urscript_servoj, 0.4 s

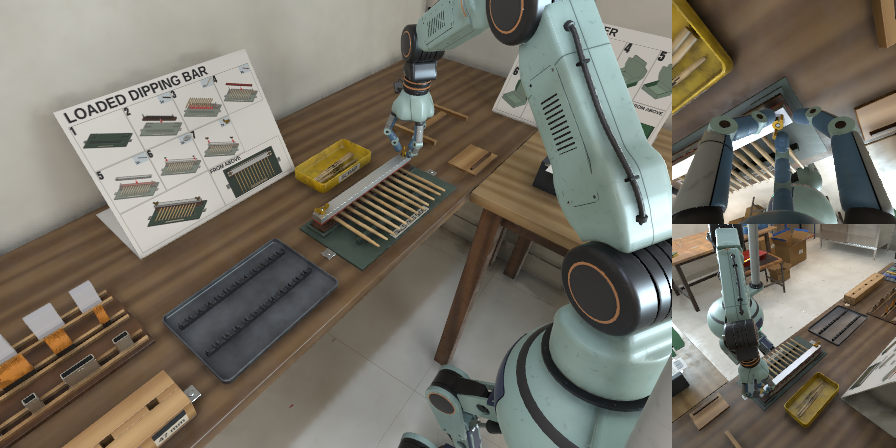R joints 38 32 84 8 55 116, 426 -348 61, 0 0 -100, -94 -35 0, 25, tips 0 -20 146, 18 10 147, -19 8 146. Torso joints 162. Base. Camera 85 504 634, 39 -62 -68, -84 -55 2
servoj([0.6718, 0.5626, 1.4657, 0.1471, 0.9616, 2.0333])
rq_move(211)
set_thumb([0.000, -0.020, 0.146])
set_index([0.018, 0.010, 0.147])
set_middle([-0.019, 0.008, 0.146])
set_torso([0.162])
set_base([0.000, 0.000, 0.0000])

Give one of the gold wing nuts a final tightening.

servoj([0.6742, 0.5429, 1.4555, 0.1446, 0.9915, 1.9280])
rq_move(207)
set_thumb([0.000, -0.021, 0.147])
set_index([0.019, 0.010, 0.147])
set_middle([-0.019, 0.011, 0.147])
